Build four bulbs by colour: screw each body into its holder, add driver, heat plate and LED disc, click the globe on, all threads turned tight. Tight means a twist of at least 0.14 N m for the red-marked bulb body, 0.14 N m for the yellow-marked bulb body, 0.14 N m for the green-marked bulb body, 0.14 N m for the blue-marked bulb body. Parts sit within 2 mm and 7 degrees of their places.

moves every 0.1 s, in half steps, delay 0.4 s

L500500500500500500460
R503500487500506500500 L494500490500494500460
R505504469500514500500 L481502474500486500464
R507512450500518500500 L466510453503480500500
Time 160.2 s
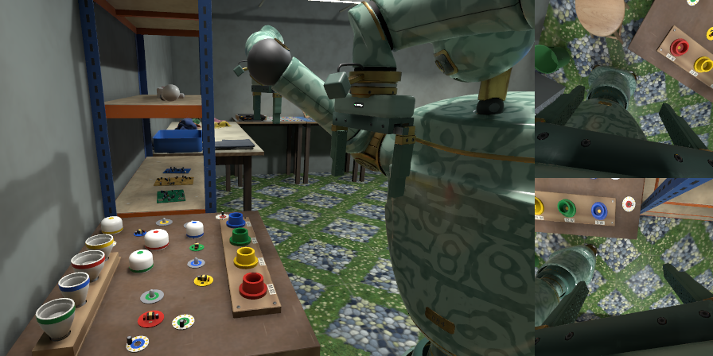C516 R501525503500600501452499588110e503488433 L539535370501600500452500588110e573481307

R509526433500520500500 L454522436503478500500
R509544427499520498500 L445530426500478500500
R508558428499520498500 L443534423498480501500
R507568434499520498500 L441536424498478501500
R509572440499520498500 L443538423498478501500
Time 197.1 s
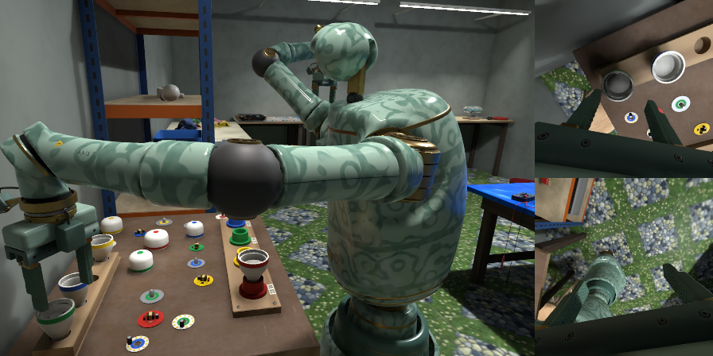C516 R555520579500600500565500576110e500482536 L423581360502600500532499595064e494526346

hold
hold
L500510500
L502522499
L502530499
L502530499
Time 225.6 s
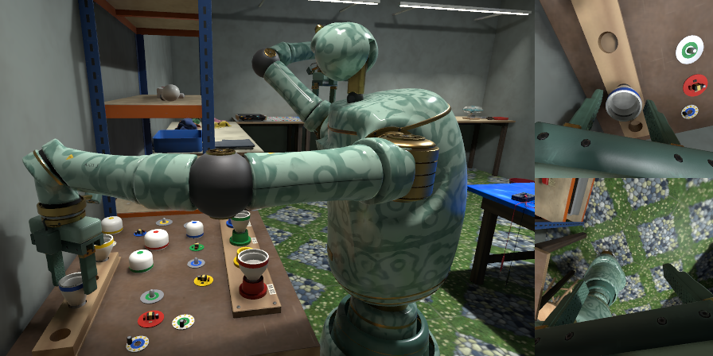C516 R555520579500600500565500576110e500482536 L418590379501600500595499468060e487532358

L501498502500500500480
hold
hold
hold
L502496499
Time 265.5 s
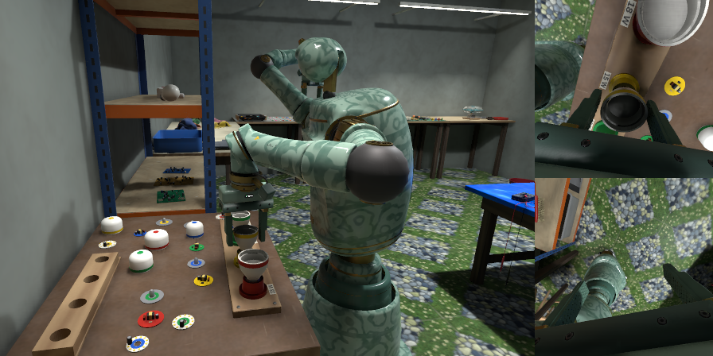C516 R551520638500600500565500576110e496482596 L492585421501600500406501466064e543530370

L501500502500392500500e497494500
L500498500500390500500
L500498500498390501500
L503500500500388500500
L503500500500388500500
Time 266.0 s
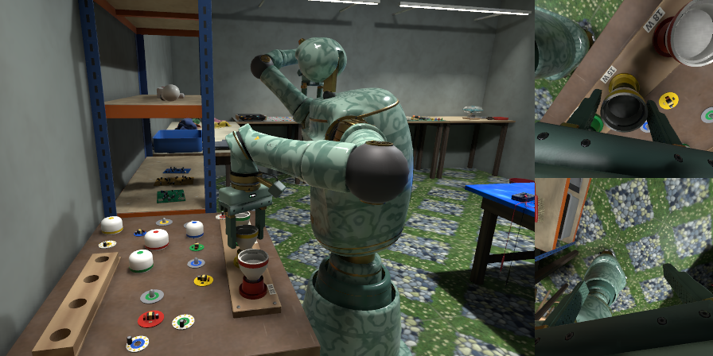C516 R551520638500600500565500576110e496482596 L492586421501600500437500422064e543529370

L500500500500390500500
L500498500500390500500e499492498
L500498500500390500500
L500498500500390500500
L503500500500390500500
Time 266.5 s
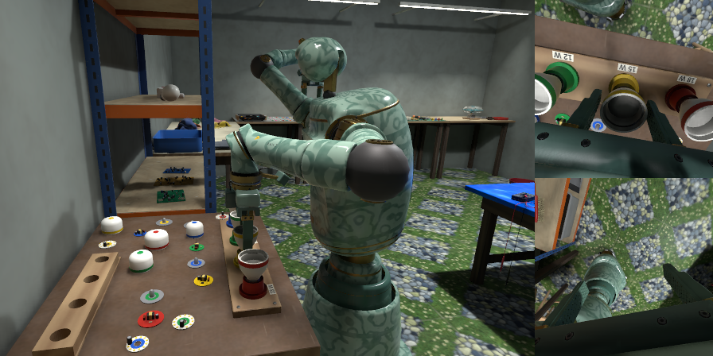C516 R551520639500600500565500576110e496482596 L492586421501600499544499410064e543529370

L502500499500388500500
L500500500500388500500
L500500500500390500500
L501498502500392500500
Re502500499 L501498502500392500500e500492500
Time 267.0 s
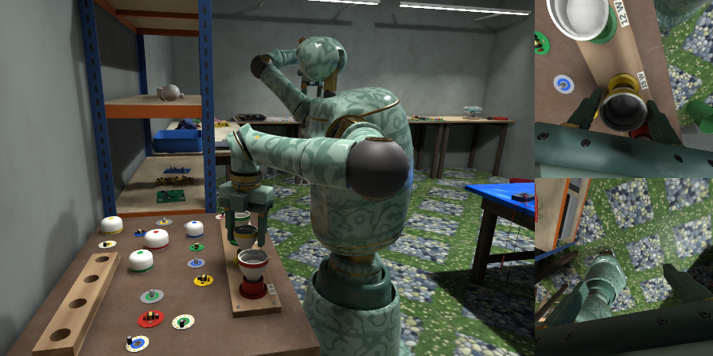C516 R551520639500600500565500576110e496482596 L492585421501600499600499494064e543528370

L500500500500390500500
L500498500500388500500
L503500500500388500500
L502500499500390500500
L500500500500390500500
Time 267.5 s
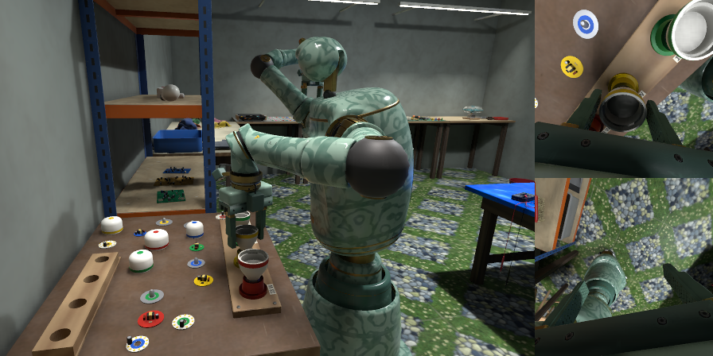C516 R551520639500600500565500576110e496482596 L492585421501600499565500576064e543527371

L500498500500390500500
Re501500502 L500498500500392500500e501492502
L502500499500390500500
L501498502501388502500
L501500502500390500500
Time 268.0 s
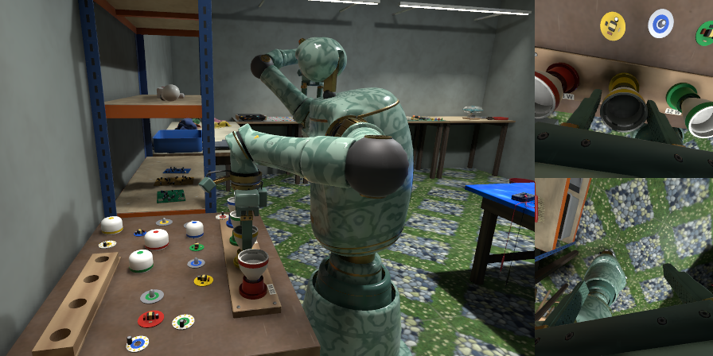C516 R551520639500600500565500576110e496482596 L492585421501600499467501594064e543527371

L500500500500398500500
L502498499498436501500
L502498499498478501500
L500500500500496500500
L501500502500500500485
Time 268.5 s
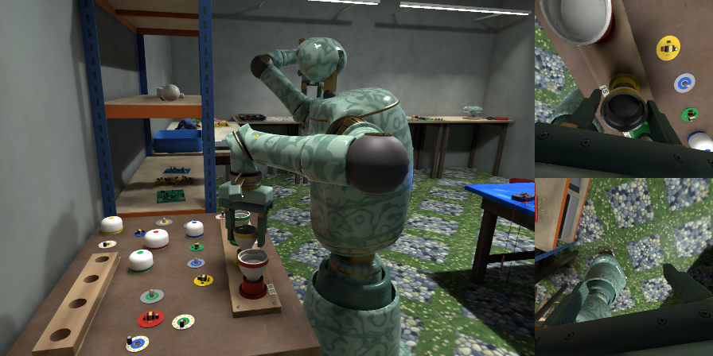C516 R551520639500600500565500576110e496482596 L492586421501600500402501522064e543526371

hold
L500498500
hold
L502498499500508500500
L502498499500544500494
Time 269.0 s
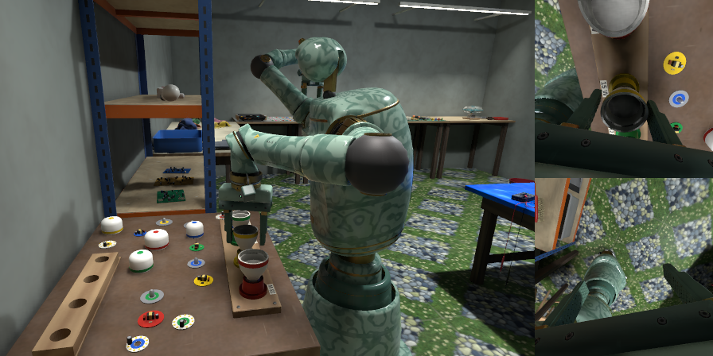C516 R551520639500600500565500576110e496482596 L492585421501600499401501511054e543526371

L502498499500582500500
L500498500502600499500
L500498500502604499500e499498498
L500498500500604500500
L500498500500604500500
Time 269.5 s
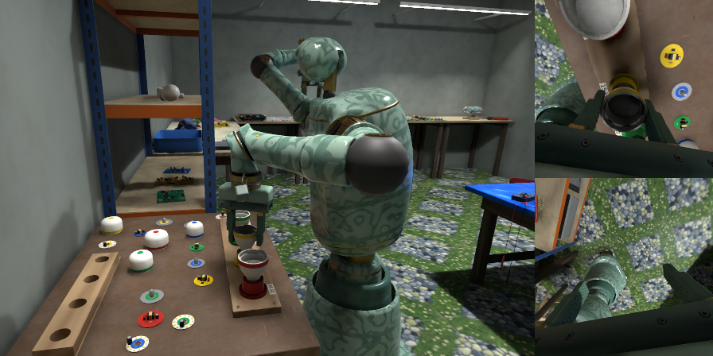C516 R551520639500600500565500576110e496482596 L492586421501600499414501551054e543527371

L502498499500604500500
L500498500500604500500
L500498500500602500500
L500498500500602500500
L500498500500604500500e499496498
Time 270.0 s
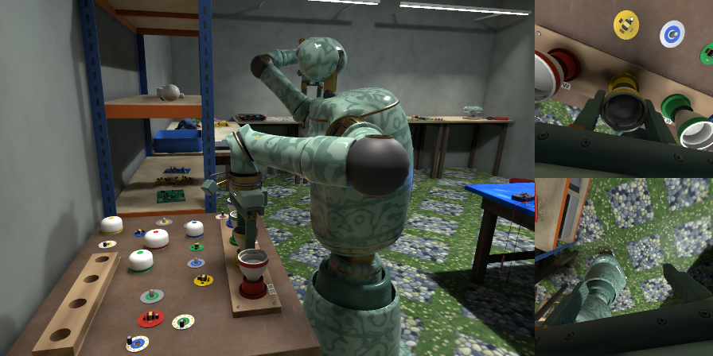C516 R551520639500600500565500576110e496482596 L492586421501600500495500600054e543527371

L501498502500604500500
L501498502500604500500
L501498502500604500500
L501498502500604500500
L501498502500604500500
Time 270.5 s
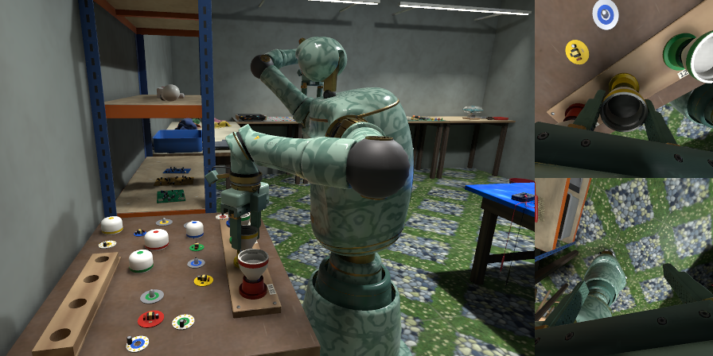C516 R551520638500600500565500576110e496482596 L492586421501600499573500568054e543527371

L501498502500604500500
L501498502500604500500
L501498502500604500500
L501498502500606500500e499496498
L501498502500606500500
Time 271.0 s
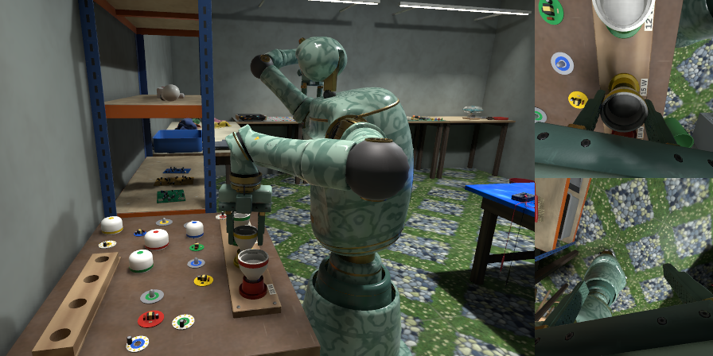C516 R551520638500600500565500576110e496482596 L492586421501600500597499477054e543529370

L503498500500604500500
L503498500500604500500
L503498500500602500500
L503498500500604500500
L503498500500604500500
